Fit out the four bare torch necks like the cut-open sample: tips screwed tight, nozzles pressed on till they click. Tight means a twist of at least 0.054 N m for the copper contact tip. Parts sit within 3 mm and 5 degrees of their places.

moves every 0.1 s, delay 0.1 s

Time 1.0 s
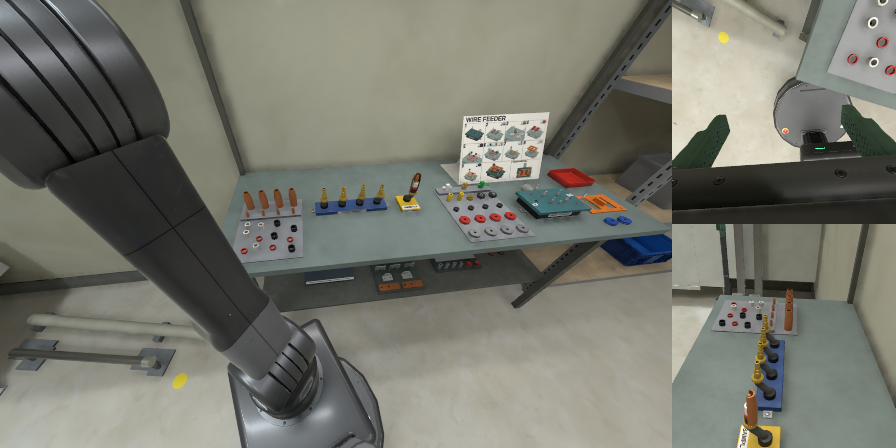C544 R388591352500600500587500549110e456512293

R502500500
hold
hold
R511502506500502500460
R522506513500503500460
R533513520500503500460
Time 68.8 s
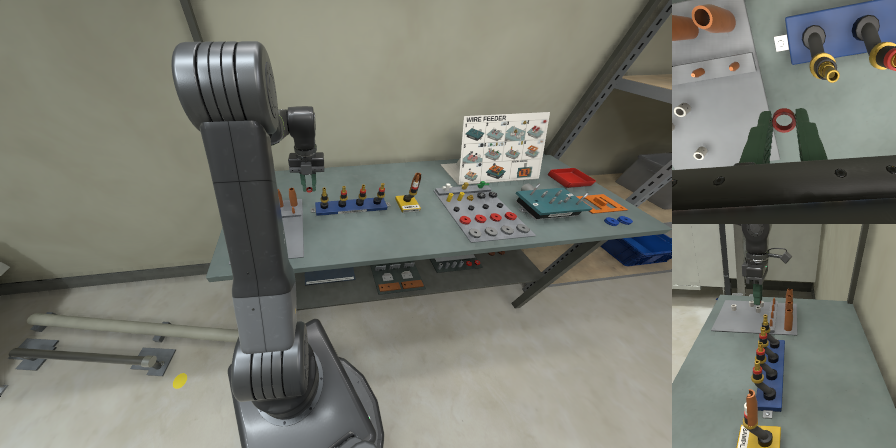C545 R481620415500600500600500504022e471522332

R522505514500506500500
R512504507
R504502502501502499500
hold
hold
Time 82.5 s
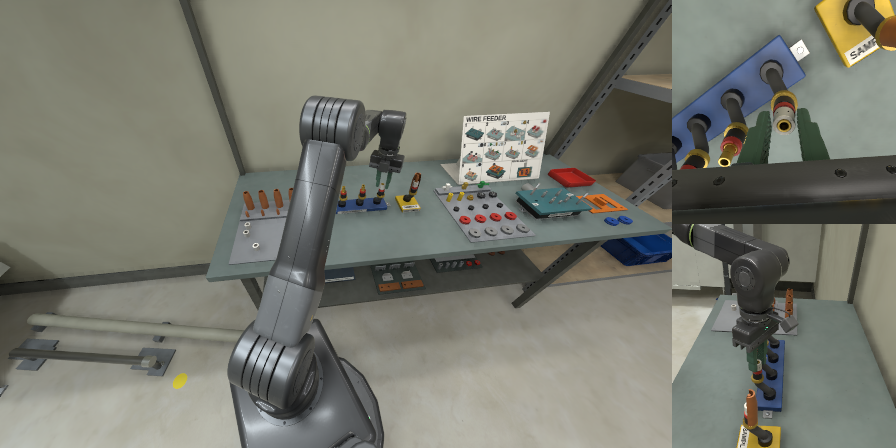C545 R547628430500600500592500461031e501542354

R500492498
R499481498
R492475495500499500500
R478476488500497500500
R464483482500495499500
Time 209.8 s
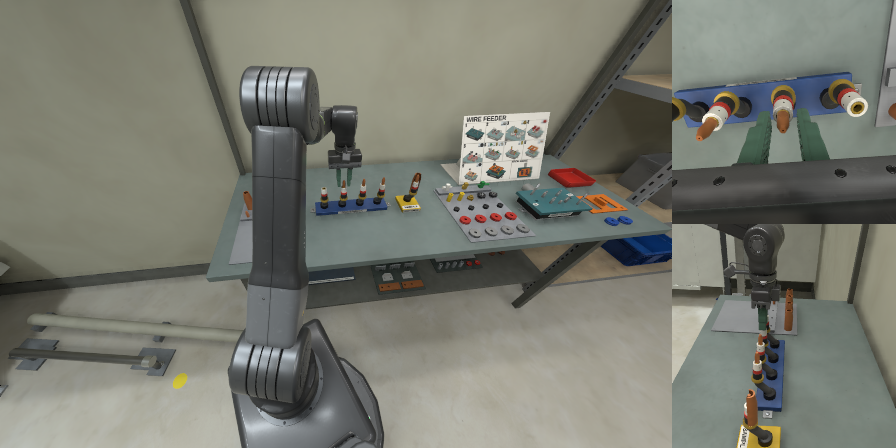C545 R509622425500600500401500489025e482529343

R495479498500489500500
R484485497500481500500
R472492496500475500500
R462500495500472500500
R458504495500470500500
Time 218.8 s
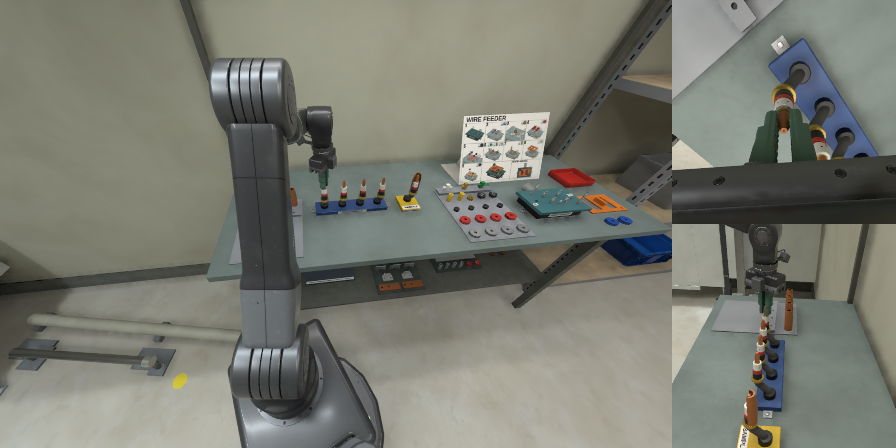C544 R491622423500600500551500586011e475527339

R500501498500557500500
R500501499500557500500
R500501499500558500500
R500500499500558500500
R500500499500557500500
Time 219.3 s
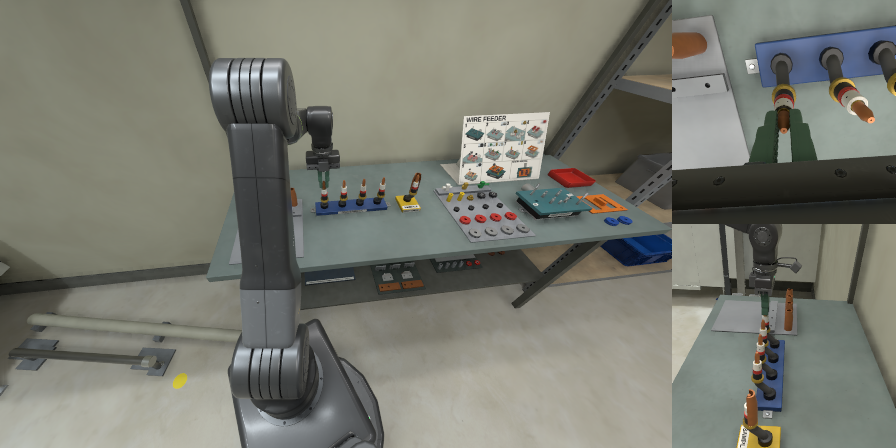C544 R491622423500600500600500499011e475527340

R500500499500557500500
R500500499500557500500
R500500499500556500500
R500500499500556500500
R500500499500557500500
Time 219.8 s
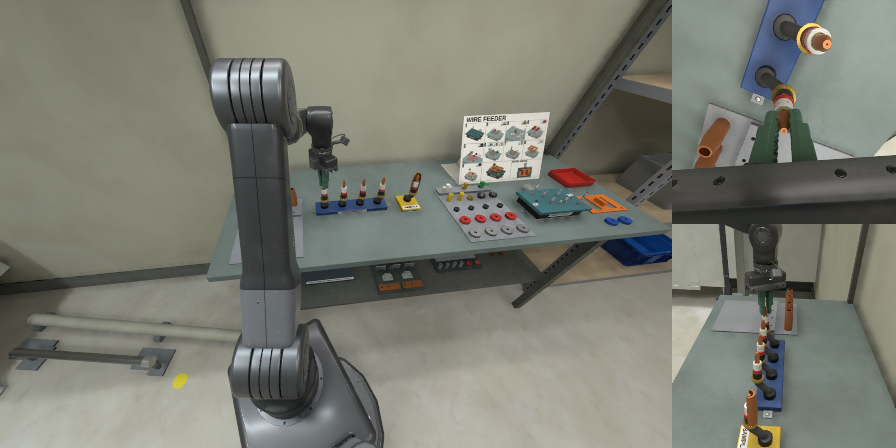C544 R491622423500600500550500413011e475527339

R500500499500557500500
R500500499500556500500
R500500499500556500500
R500500499500556500500
R500500499500556500500
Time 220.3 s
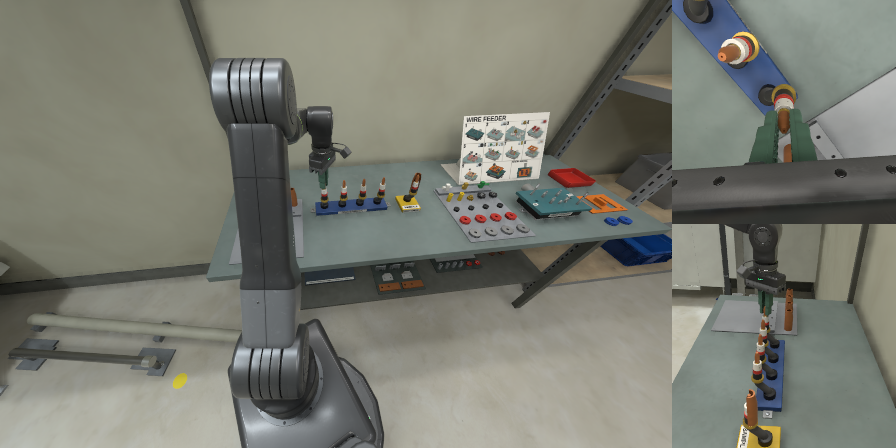C544 R491623423500600500450500413011e475527340

R501500499500557500500
R501500499500553500500
R500500499500533500500
R500500499500512500500
hold
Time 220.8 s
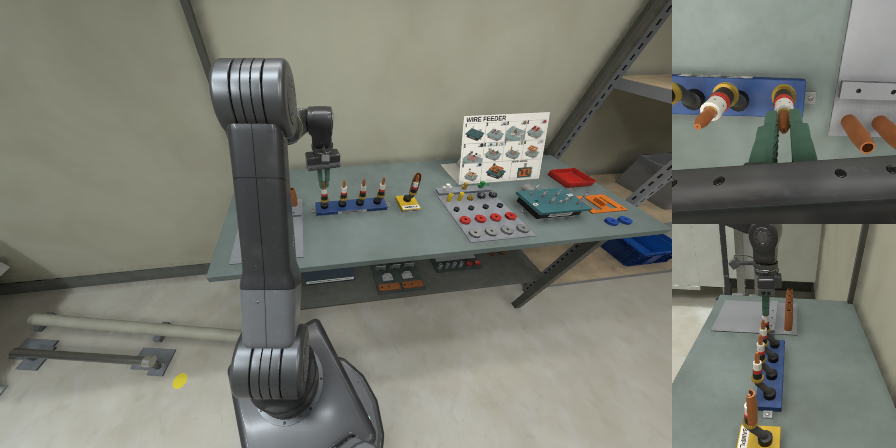C544 R491623423500600500403500477011e475527340

hold
R500500499500500500515
R500500499500500500509
hold
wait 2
R500499498
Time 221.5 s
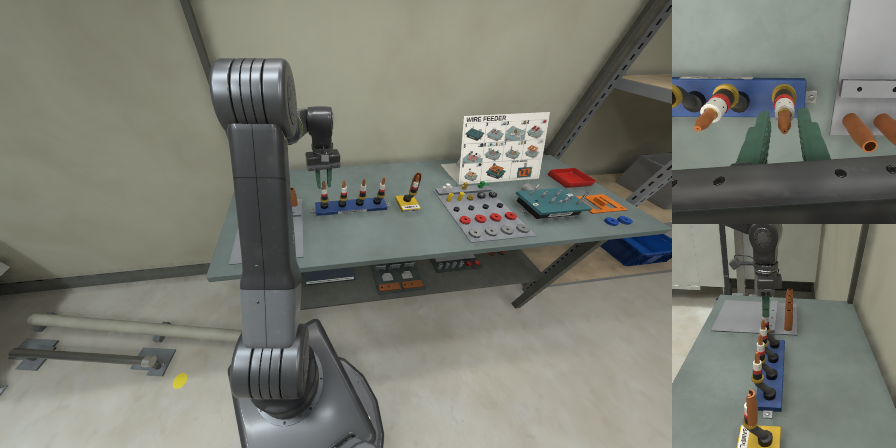C545 R491623423500600500403500477026e475527340

R500499498500496500500
R500499498500477500500
R500499498500456500500
R499499498500445500500
R499498498500443500500
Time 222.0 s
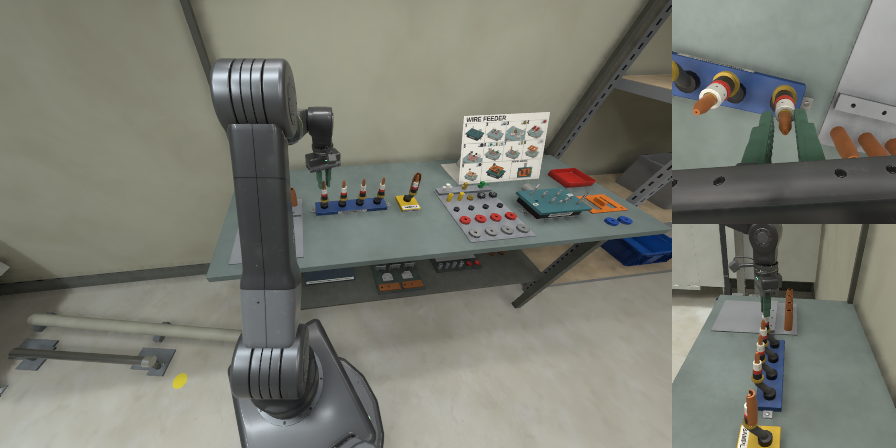C545 R491623423500600500415500447020e475527340

R500498499501444500500
R500499499501444500500
R500499498500444500500
R499499498500444500500
R499499499500444500500
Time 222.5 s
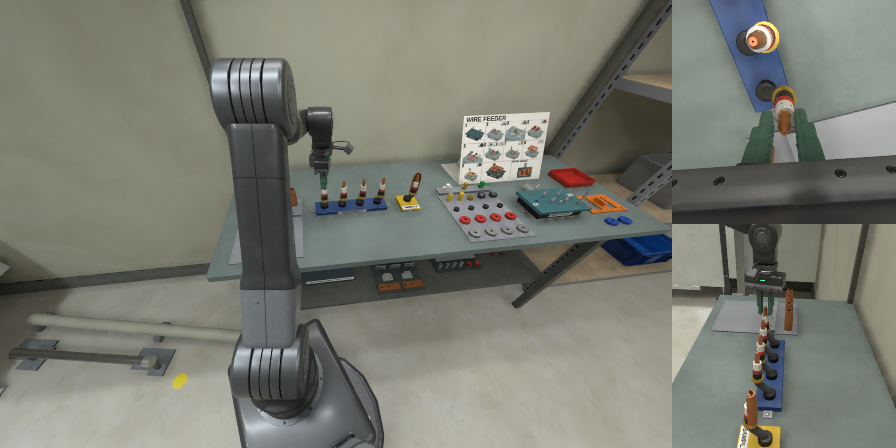C545 R491623423500600500503500400020e475527339

R500499499500443500500
R500499498500443500500
R500499498500444500500
R499499499500444500500
R500499499500444500500
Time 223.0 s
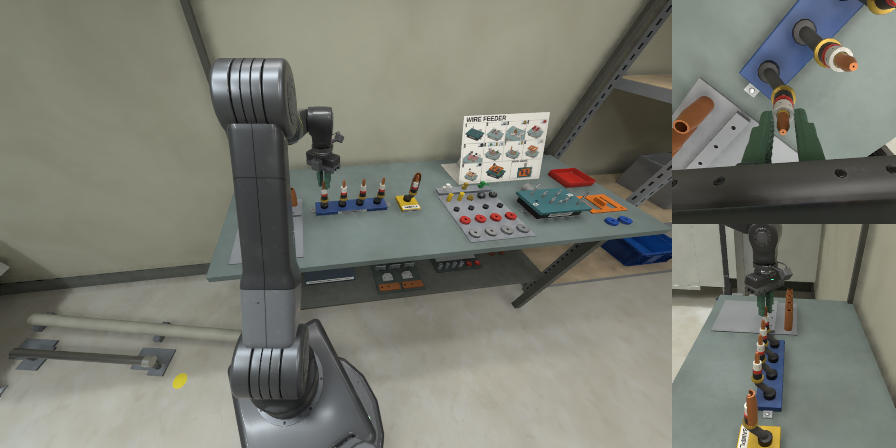C545 R491623423500600500588500452020e475527339

R500499498500444500500
R500499498500444500500
R499499499500443500500
R499499499501443500500
R500499499501444500500
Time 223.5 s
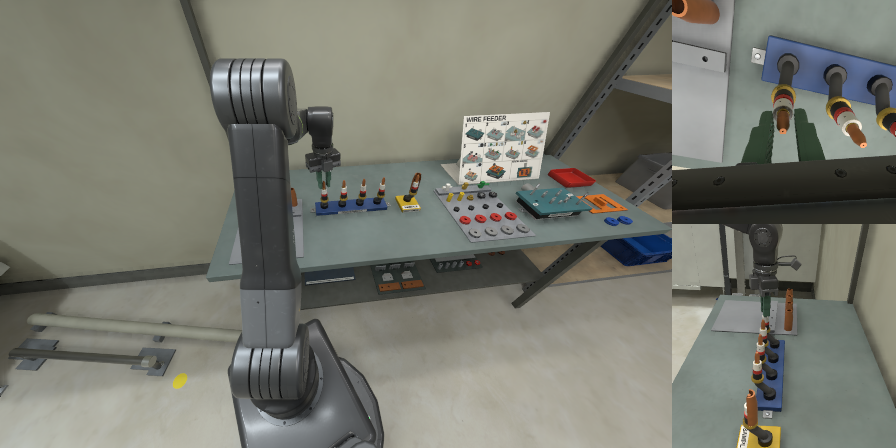C545 R491623423500600499586500552020e475527340

R500498498500444500500
R500499498500444500500
R499499499500444500500
R500499499501444500500
R500499498501443500500
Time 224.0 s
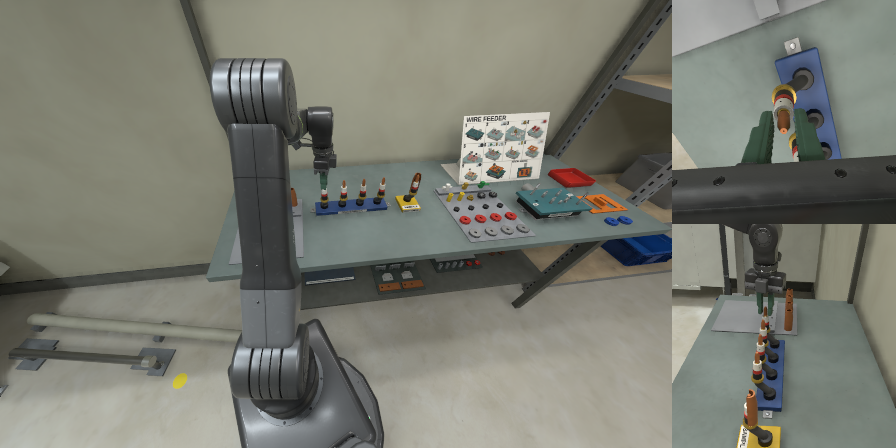C545 R491623423500600500499500600020e475527340

R500499498500443500500
R499499498500444500500
R499499499500444500500
R500498499501447500500
R500499499501467500500
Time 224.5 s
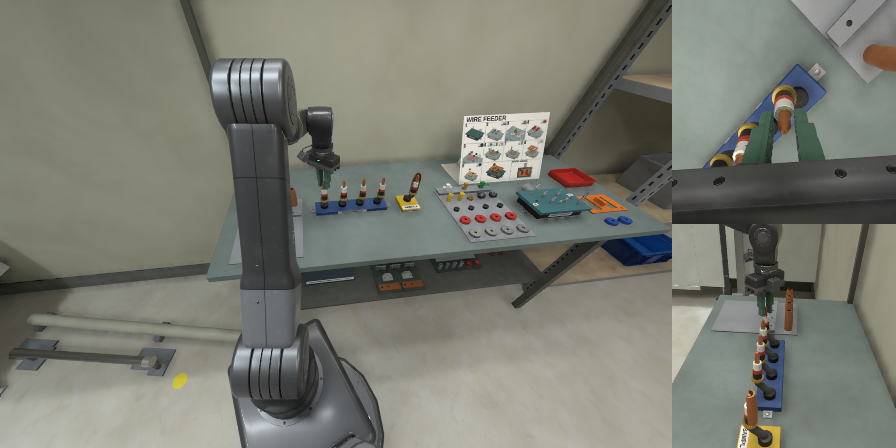C545 R491623423500600500413500549020e475527340

R500499498500488500500
hold
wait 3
R499499498
hold
R499498498
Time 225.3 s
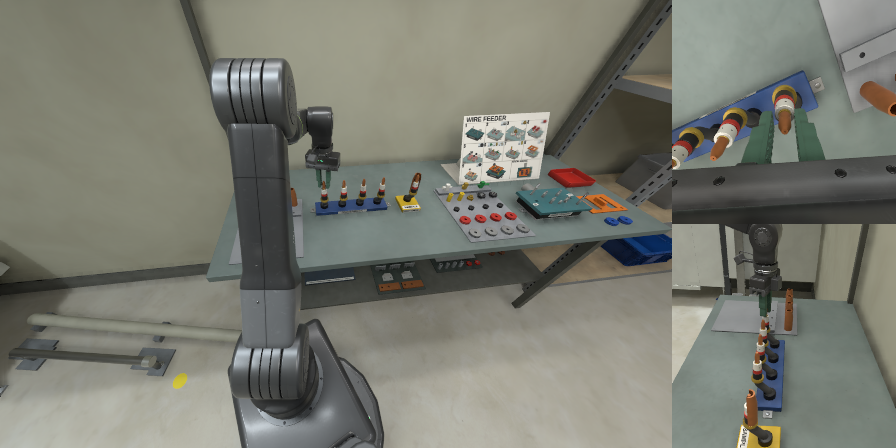C545 R491623423500600500402500522020e475527339

hold
hold
hold
R499499499500500500480
hold
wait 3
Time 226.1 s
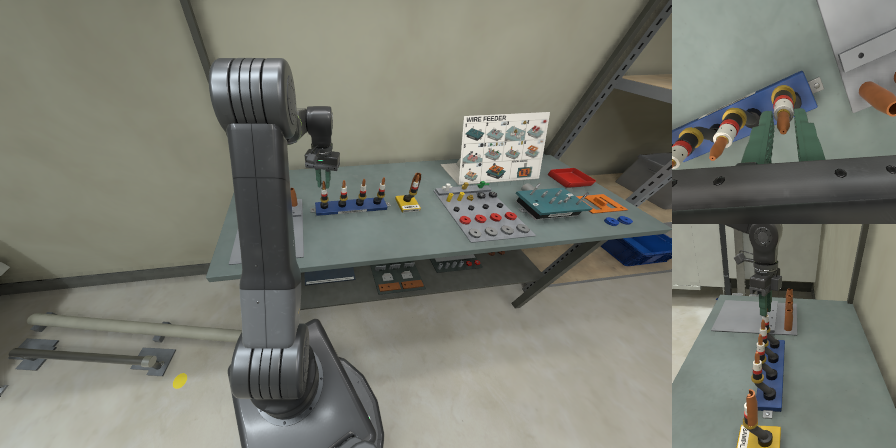C545 R491623423500600500402500522017e475527339

hold
R500499498501512500500
R500499498501534500500
R500499498500551500500
R499499498500556500500
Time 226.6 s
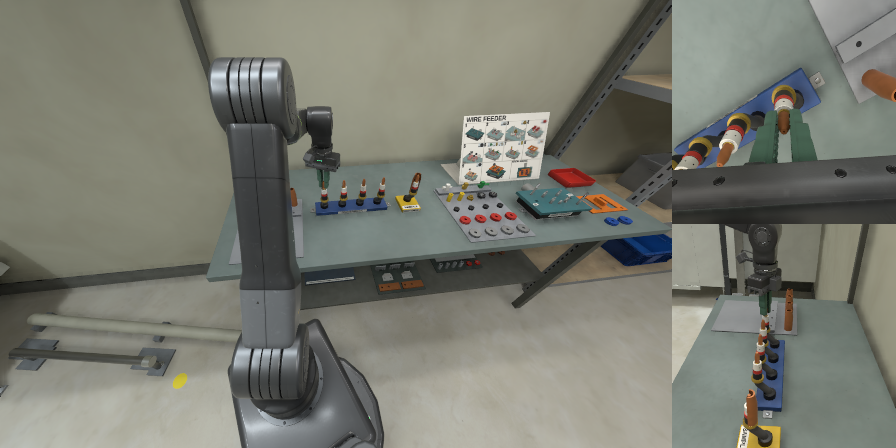C545 R491623423500600500410500543011e475526339

R499499498500556500500
R500499498500556500500
R500499498500556500500
R500499498500557500500
R500499498500557500500
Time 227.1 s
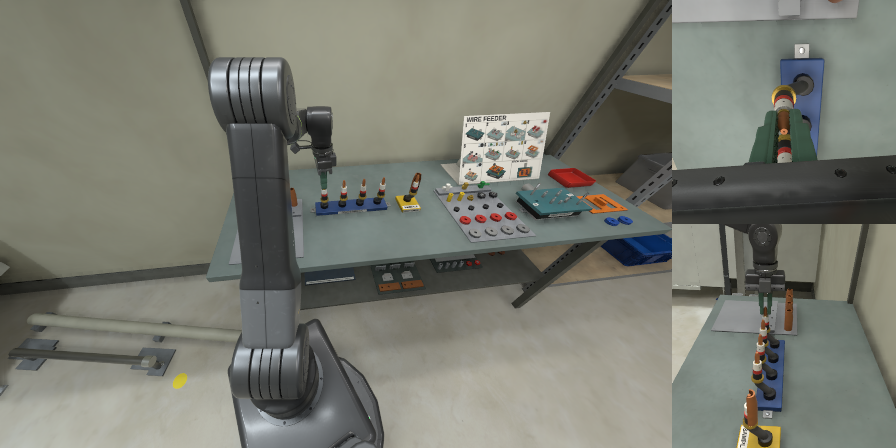C545 R491623423500600500491500600011e475526339

R500499498500556500500
R500499498500556500500
R500499498500556500500
R500499498500556500500
R500499498500556500500
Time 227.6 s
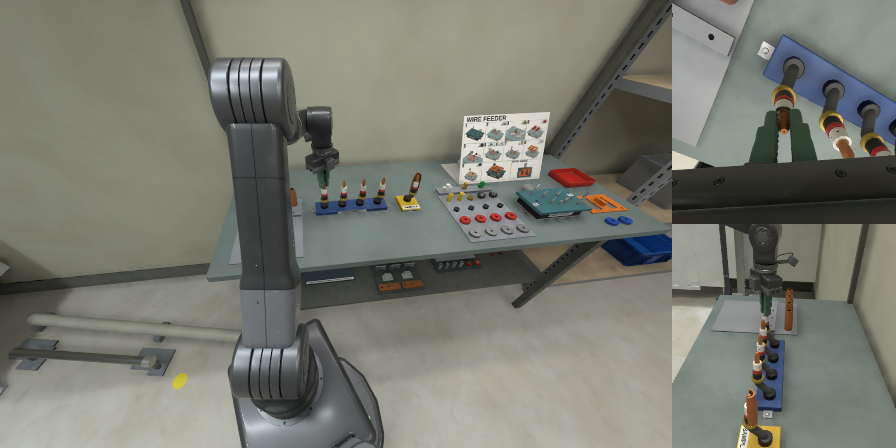C545 R491623423500600500582500558011e475527339

R499499498500557500500
R499499498500557500500
R499499498500556500500
R499499498500556500500
R499499498500556500500
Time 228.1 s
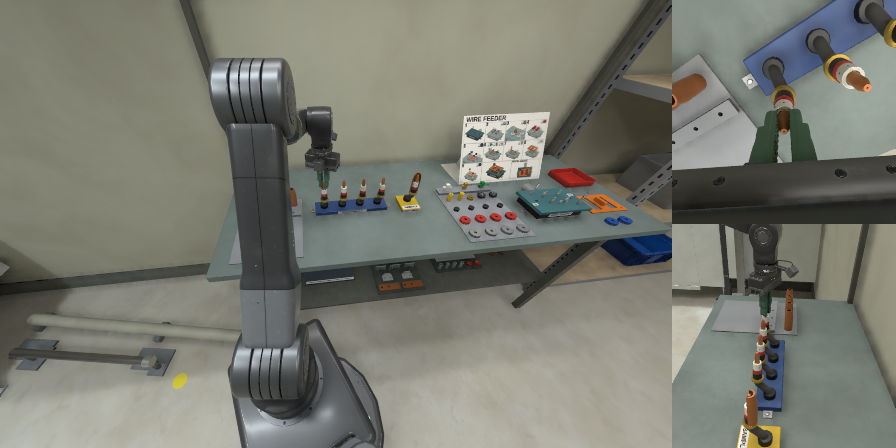C545 R491623423500600500591500459011e474527339

R499499498500556500500
R499499498500557500500
R499499498500557500500
R499499498500556500500
R499499498500556500500
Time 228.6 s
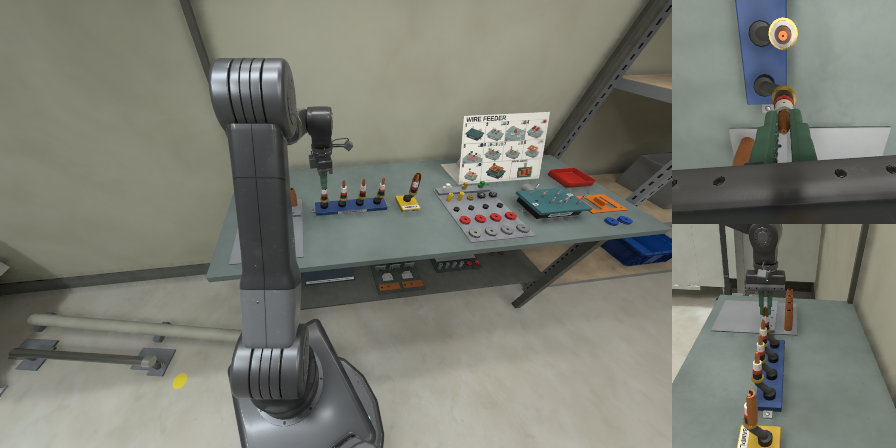C545 R491623423500600500510500401011e474527339

R499499498500556500500
R499499498500556500500
R499499498500557500500
R499499498500557500500
R499499498500544500500
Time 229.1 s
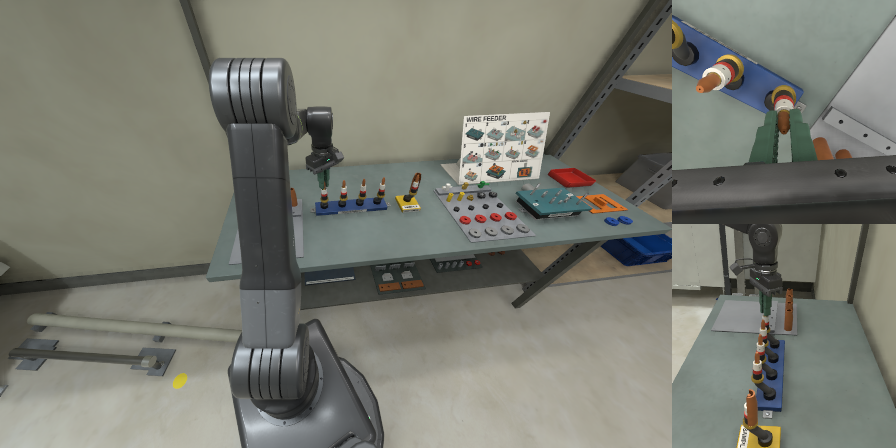C545 R491623423500600500419500441011e474527339

R499499498500521500500
hold
R499499498500500500500
R499499498500500500500
hold
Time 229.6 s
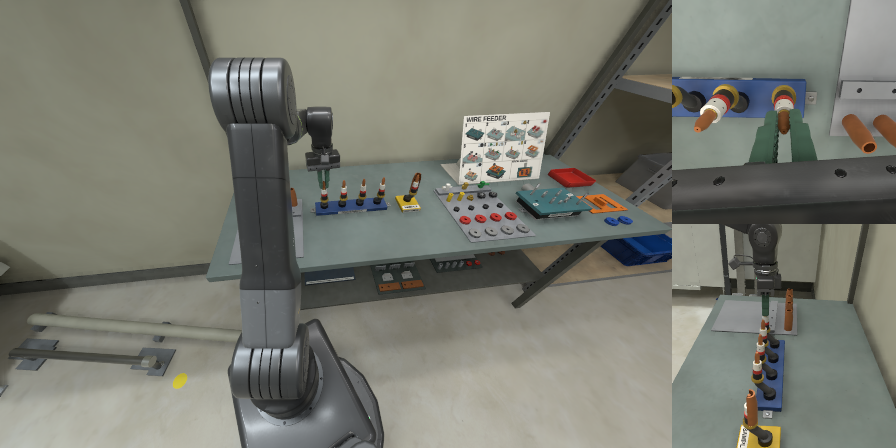C545 R491623422500600500403500477011e474527339

hold
R499499498500499500515
R499499499500499500509
hold
hold
R499499498500500500500
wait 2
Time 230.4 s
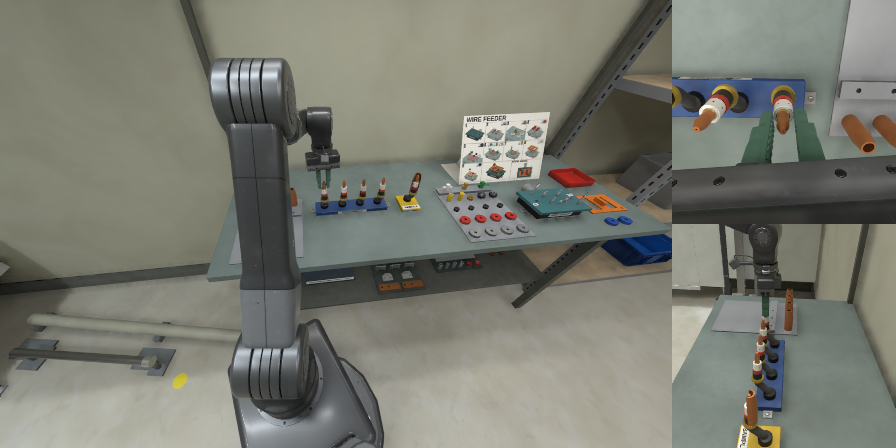C545 R491623422500600500403500477020e474527339

R500499499
R500499499500487500500
R500499499500465500500
R500499498500450500500
R500499498500445500500
R499499499501444500500
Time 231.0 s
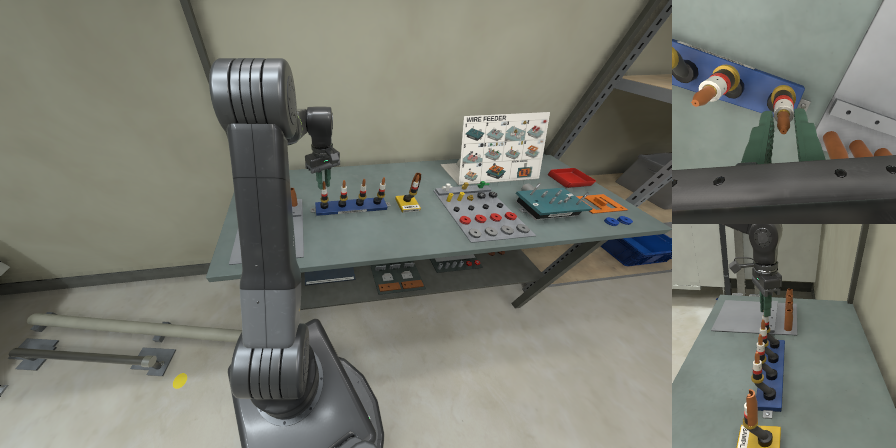C545 R491623423500600500421500438020e475527339

R499499499501444500500
R500499498500443500500
R500499498500443500500
R500499499500444500500
R500499499500444500500
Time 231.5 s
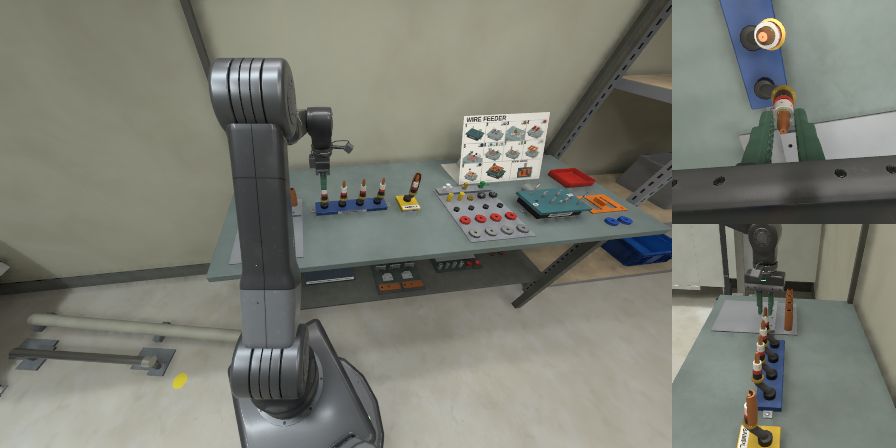C545 R491623423500600500514500401020e475527339

R500499498500444500500
R499499498500444500500
R499499498500444500500
R500499499500443500500
R500499499500443500500
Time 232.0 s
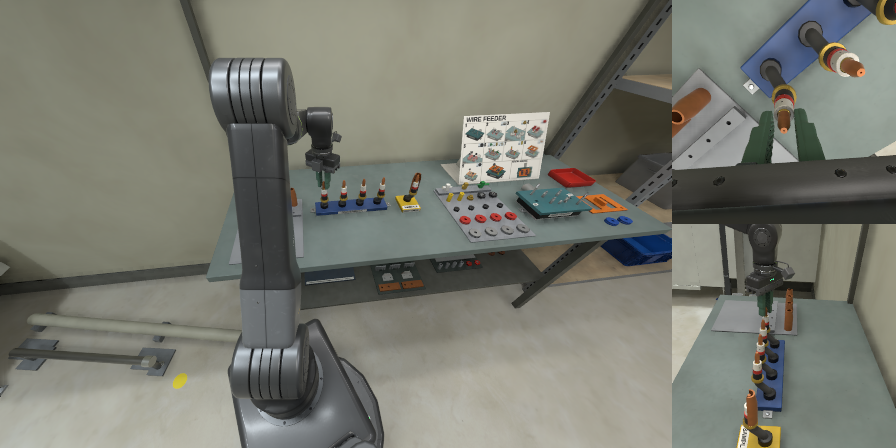C545 R491623423500600500592500461020e475527339

R500499499500444500500
R499499498500444500500
R499499498500444500500
R500498498501444500500
R500498499501444500500
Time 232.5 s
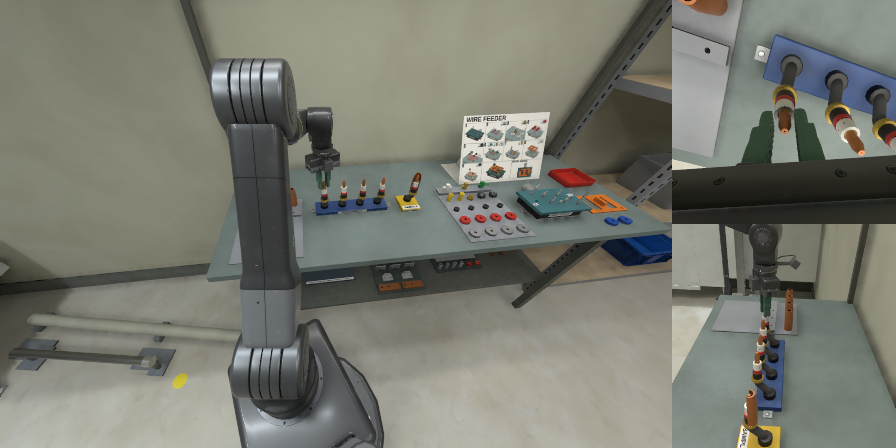C545 R491623422500600499580501560020e475527340

R500499499500444500500
R499500499500443500500
R500499499501443500500
R500498498501444500500
R500499498500444500500
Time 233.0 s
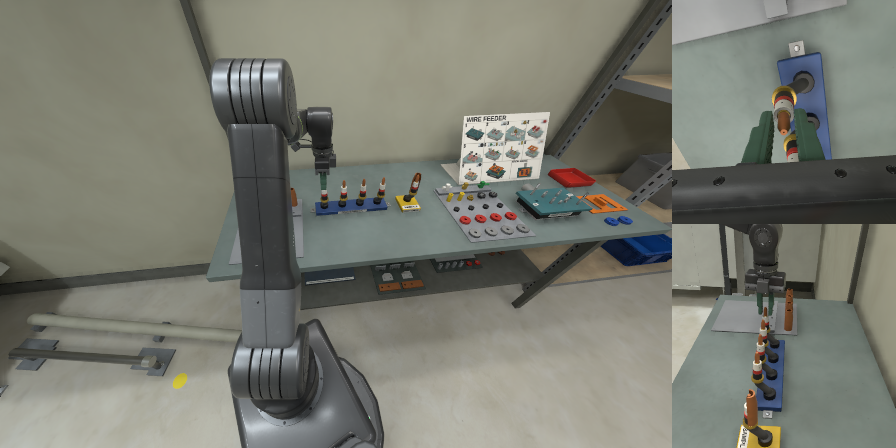C545 R491623423500600500488500599020e475527339

R499499498500444500500
R499499499500444500500
R500499499501444500500
R500499499501456500500
R500499498500478500500
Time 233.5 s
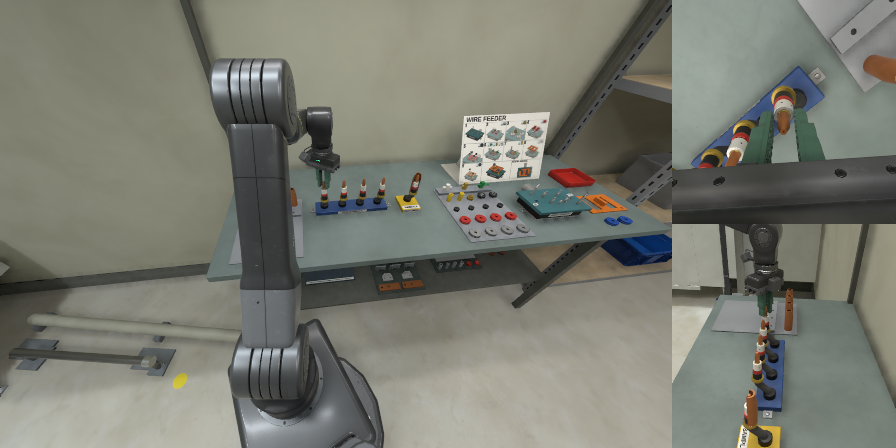C545 R491623423500600500409500540020e475527340

R499499498500494500500
hold
hold
R500499498500500500480
hold
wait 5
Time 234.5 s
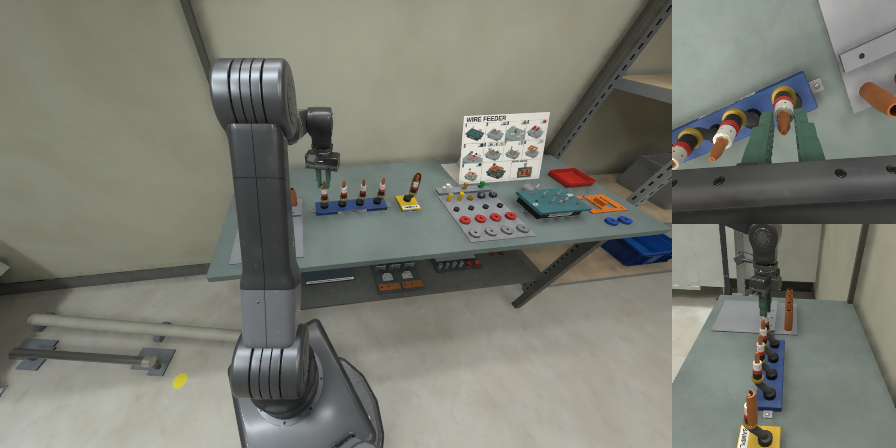C545 R491623422500600500402500522020e475527339

hold
hold
hold
R500499499500513500500
R500499499500535500500
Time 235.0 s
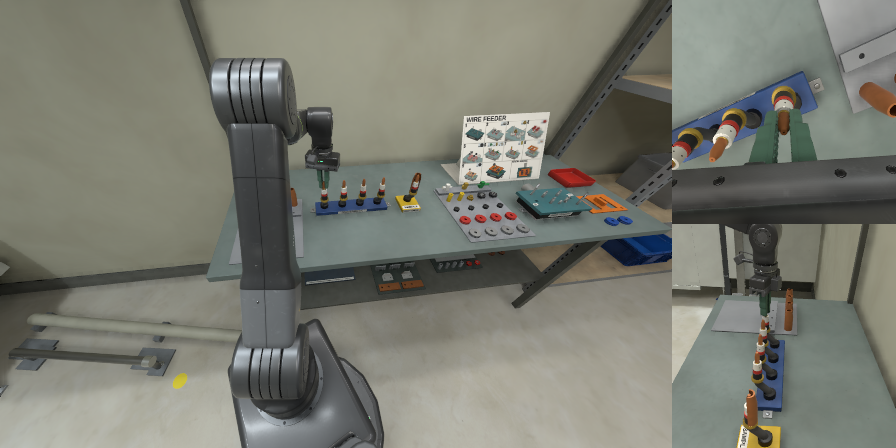C545 R491623422500600500403500523010e475527339

R500499499500550500500
R500499499500555499500
R500499499500556499500
R500499499500557500500
R500499498500557500500
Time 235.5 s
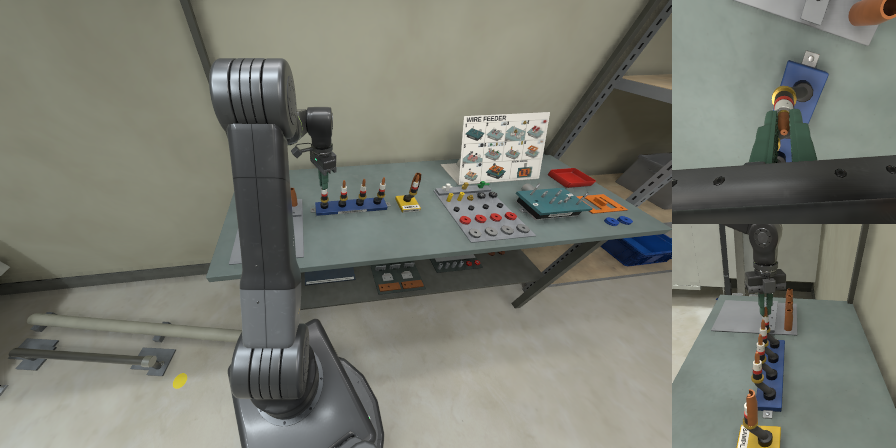C545 R491623423500600500461500592010e475527340

R500499498500556499500
R500499498500556500500
R500499498500556500500
R500499498500556500500
R500499498500556500500
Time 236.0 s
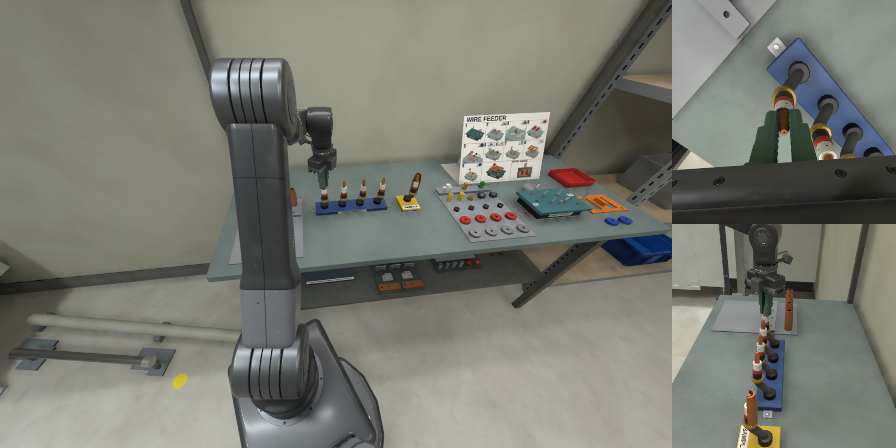C545 R491623423500600500560500580010e475527339

R500499498499557500500
R500499497499557500500
R500499497500556500500
R500499497500556500500
R499499497500556500500
